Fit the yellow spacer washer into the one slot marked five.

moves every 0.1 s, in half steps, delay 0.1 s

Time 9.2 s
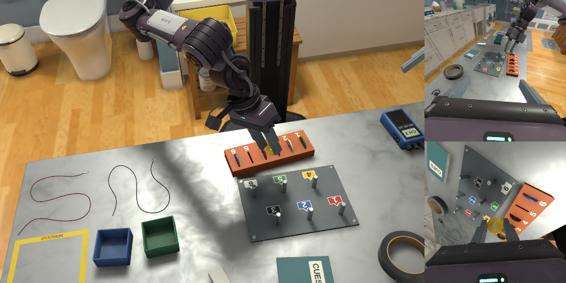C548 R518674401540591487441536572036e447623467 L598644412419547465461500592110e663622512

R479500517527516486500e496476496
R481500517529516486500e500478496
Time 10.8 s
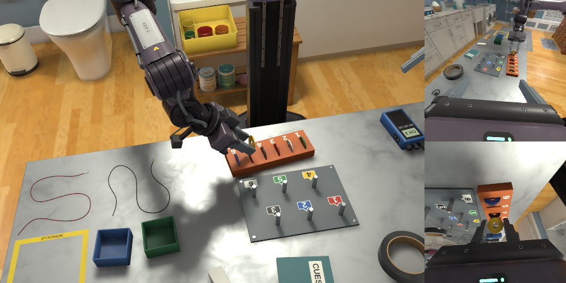C548 R508678408562577517473500596036e444615467 L598644412419547465461500592110e664622512

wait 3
R500500504
hold
hold
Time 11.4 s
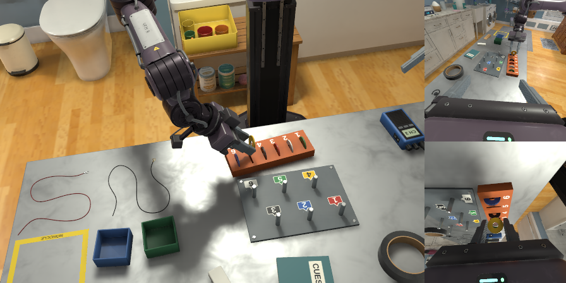C548 R508678408562577517473500596036e444615467 L598644412419547465461500592110e664622512

hold
R500504504e506494496
R500512502e508492496
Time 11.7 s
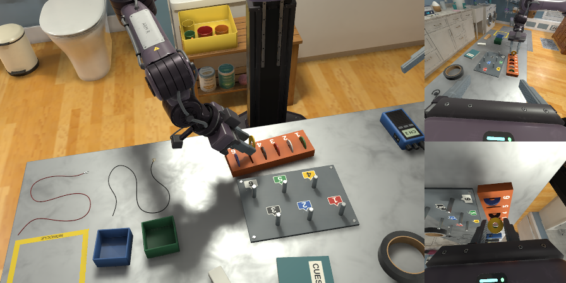C548 R508678408562577517473500596036e444615467 L598644412419547465461500592110e664622512

R498520500e511496491
R498528500e512496495
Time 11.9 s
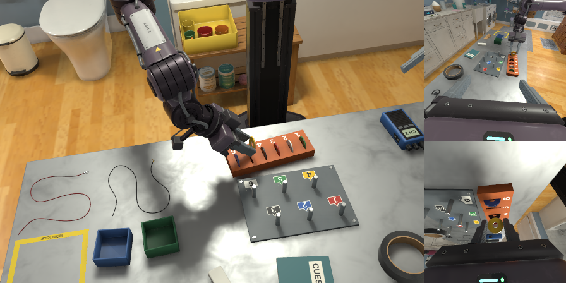C548 R508680408562577517473500596036e444614467 L598644412419547465461500592110e664622512

R498524502
R498514502
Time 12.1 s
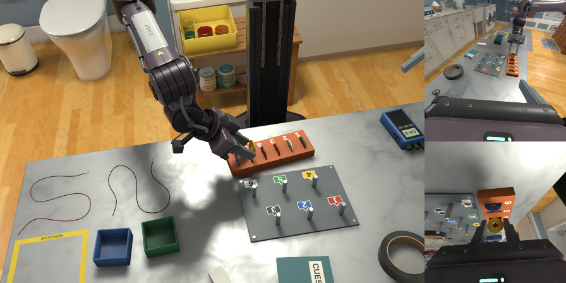C548 R508683408562577517473500596036e444614467 L598644412419547465461500592110e664622512

R498506504
R500502504e506490498
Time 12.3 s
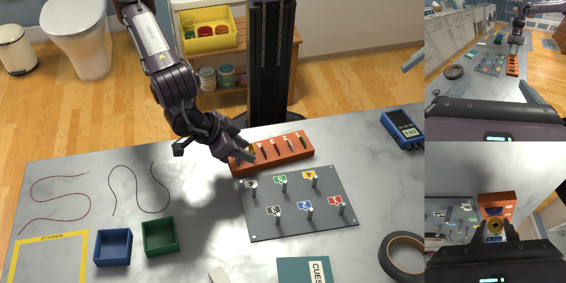C548 R507685407562577517473500596036e445614467 L598644412419547465461500592110e663622512

Re506488498
hold
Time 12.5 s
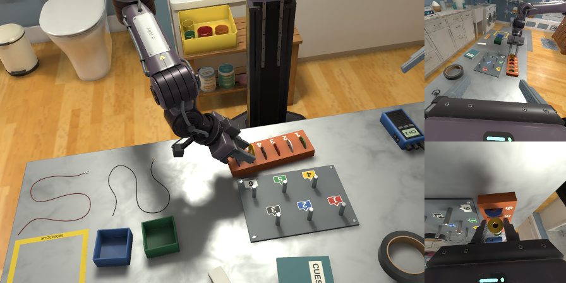C548 R508685408562577517473500596036e444612467 L598644412419547465461500592110e664622512

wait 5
R498500504
R496502502
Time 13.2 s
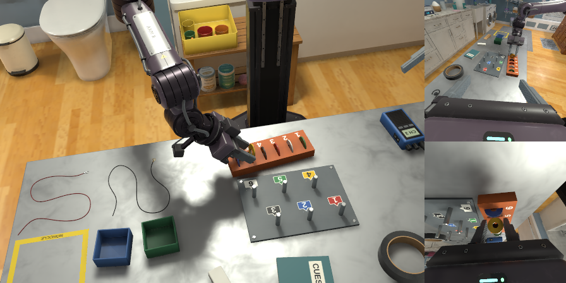C548 R508685407562577517473500596036e444612467 L598644412419547465461500592110e664622512

R498504502
R500504504
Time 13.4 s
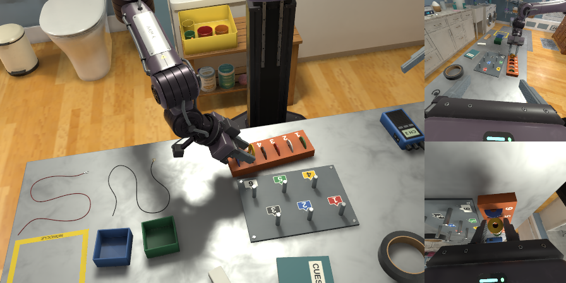C548 R507686407562577517473500596036e445613467 L598644412419547465461500592110e664622512

hold
R498502504
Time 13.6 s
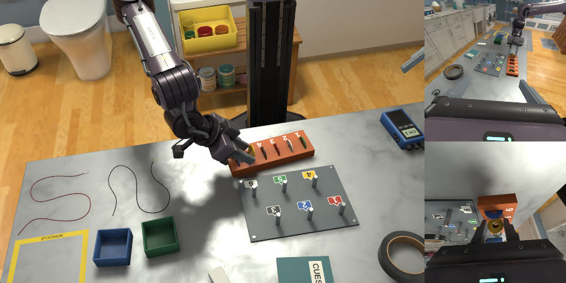C548 R507686408562577517473500596036e445613467 L598644412419547465461500592110e664622512

hold
hold
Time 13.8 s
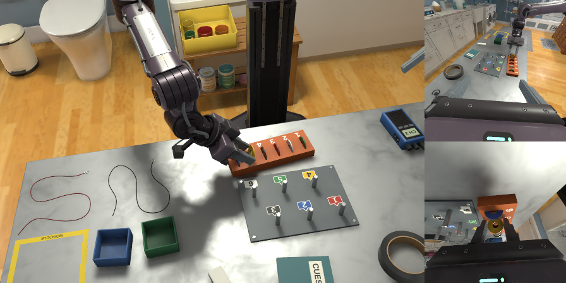C548 R507687408562577517473500596036e445613467 L598644412419547465461500592110e664622512

R500498502
hold
hold
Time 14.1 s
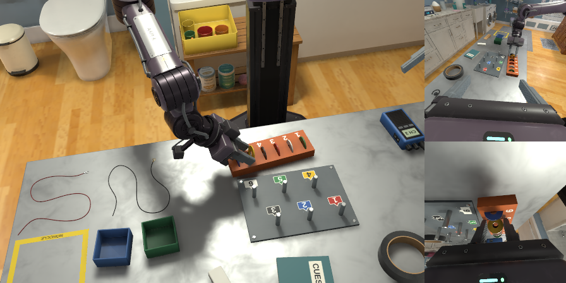C548 R507687407562577517473500596036e445613467 L598644412419547465461500592110e664622512

R496502502498500506500
R494504502497500512500
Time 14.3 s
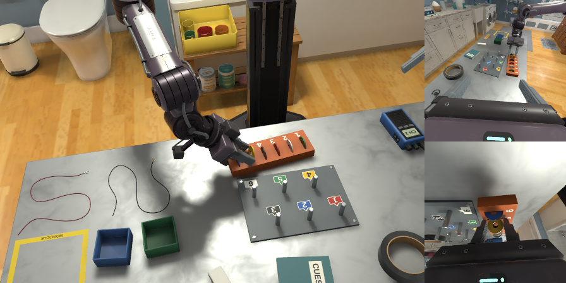C548 R507687407561577517473500596036e445613467 L598644412419547465461500592110e664622512

R496504502493500520500
R498502502492500529500
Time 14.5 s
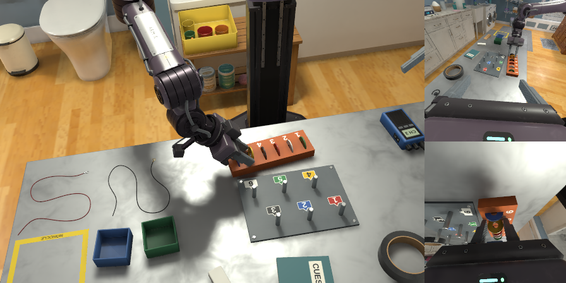C548 R507687407557581516474500596036e445613467 L598644412419547465461500592110e664622512

R498502502492500535500
R498502502492500535500e525468482
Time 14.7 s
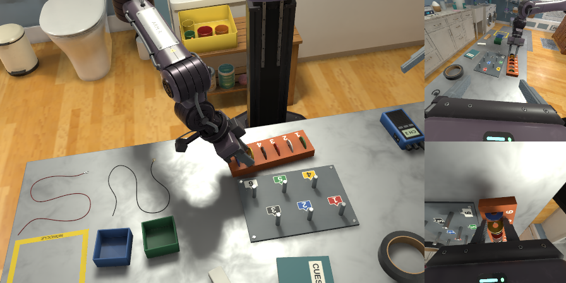C548 R507688407544589512473500596036e446610466 L598644412419547465461500592110e664622512

R498502504492500533500
R498502504492498533500e533466482
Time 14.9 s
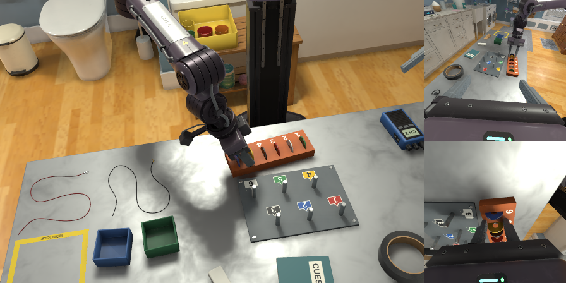C548 R506688407532594509474500596036e448606464 L598644412419547465461500592110e663621512

R498502504492498533500
R500500502492500531500e541468481
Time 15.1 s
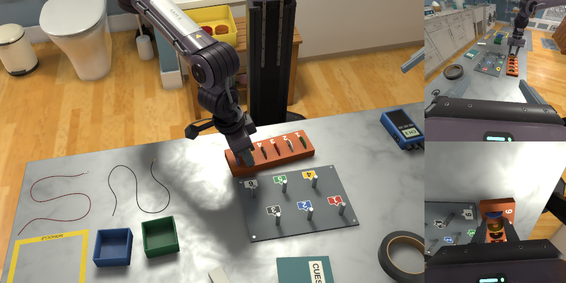C548 R506689407520598506473500596036e451603463 L598644412419547465461500592110e663622512

R500500502495500520500
hold
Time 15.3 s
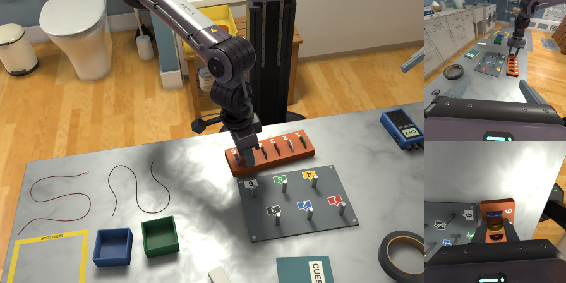C548 R507689407512599504473500596036e454599462 L598644412419547465461500592110e663622512

hold
hold
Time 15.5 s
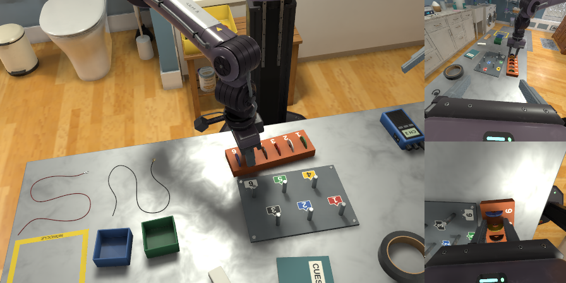C548 R507689407511599504473500596036e455599461 L598644412419547465461500592110e663622512

hold
R496498502
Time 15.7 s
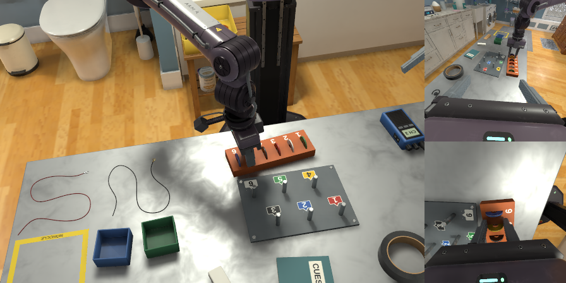C548 R507689407511599504473499596036e455600461 L598644412419547465461500592110e663622512

hold
hold
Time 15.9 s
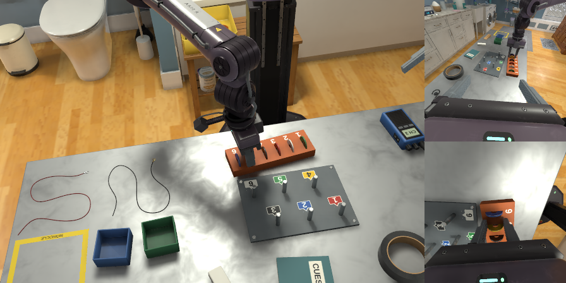C548 R506689407511599504473499596036e455600461 L598644412419547465461500592110e664622512

hold
R496500502498500500510
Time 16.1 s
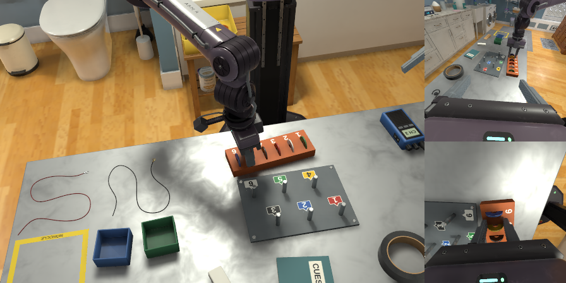C548 R506689407511599504473499596036e455600461 L598644412419547465461500592110e664622512

hold
hold
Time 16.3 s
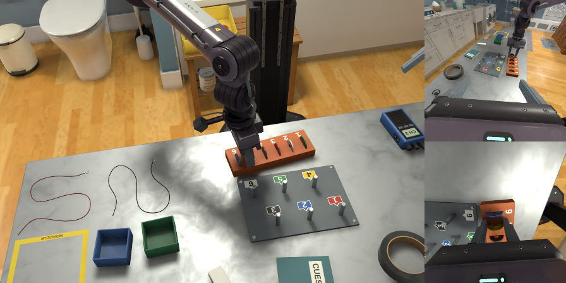C548 R506689407511599503473500596036e454600462 L598644412419547465461500592110e664622512

hold
hold
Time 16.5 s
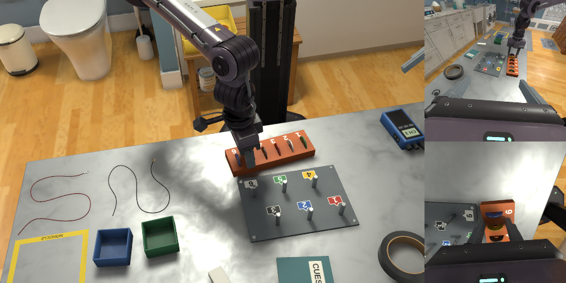C548 R506689407511599503473500596046e454600462 L598644412419547465461500592110e664622512

hold
R500492502498500496500
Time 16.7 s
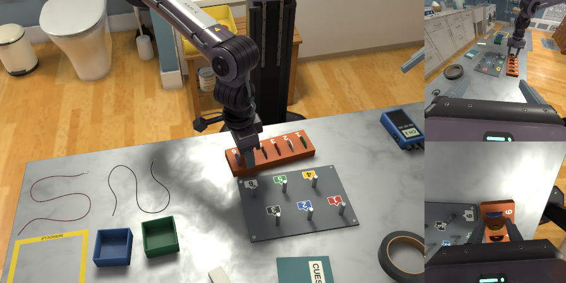C548 R506689407511599503473500596046e454600462 L598644412419547465461500592110e663622512

R500480502491500491500
R498468504485498485540
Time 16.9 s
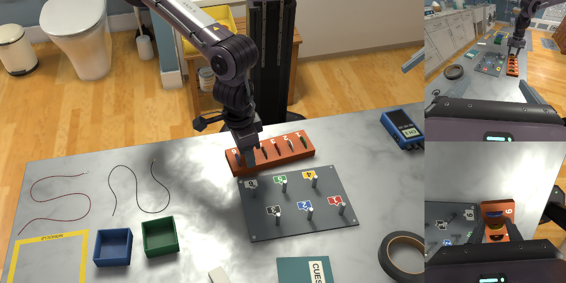C548 R506687407514599500473504596046e451599463 L598644412419547465461500592110e663622512

R496456504479496479540
R495442514477496477540
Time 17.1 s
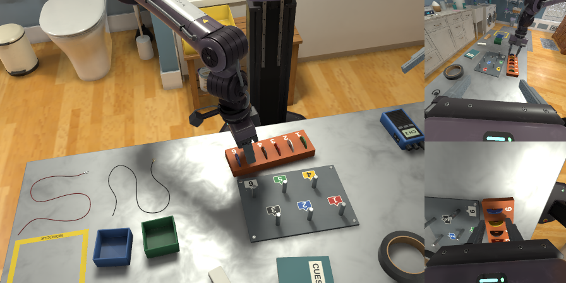C548 R506683407522597493472513595046e443599467 L598644412419547465461500592110e664622512

R492430531479498479540
R493426543483498481540
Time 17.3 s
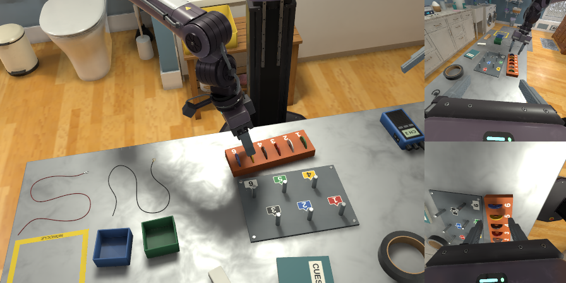C548 R506677409528595487472521594064e438599471 L598644412419547465461500592110e664622512

R493430549485498485539
R493442543489498489500
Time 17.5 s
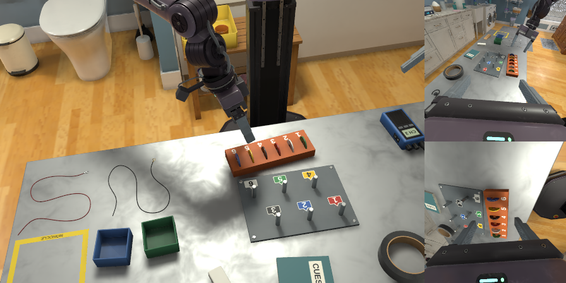C548 R505669414535592481473529592093e430598478 L598644413419547465461500592110e664622512

R494462528494498492500
R497480516
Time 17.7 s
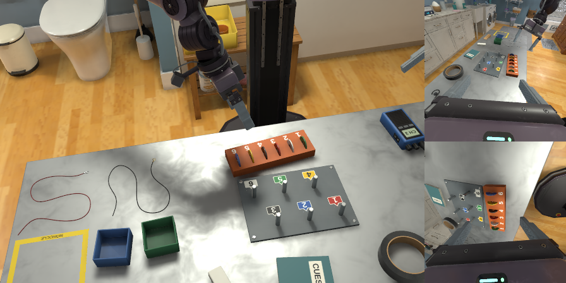C548 R504663418538590478474533591110e424598484 L598644413419547465461500592110e663622512

R500492506500500498500e500492502
hold
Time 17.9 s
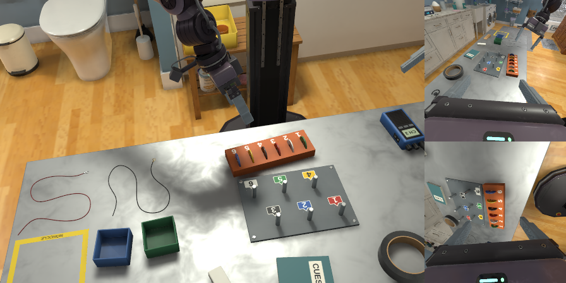C548 R504662419539589478474534590110e423598486 L598644412419547465461500592110e663622512

hold
hold
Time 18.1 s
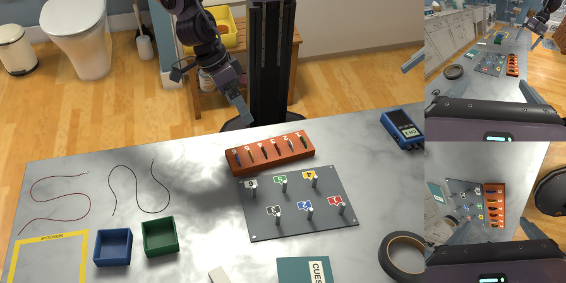C548 R504662419539589478474534591110e423597487 L598644412419547465461500592110e663622512

hold
hold
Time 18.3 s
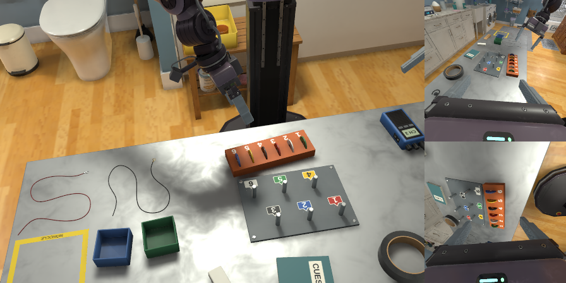C548 R504662419539589478474534591110e423597487 L598644412419547465461500592110e663622512

hold
hold
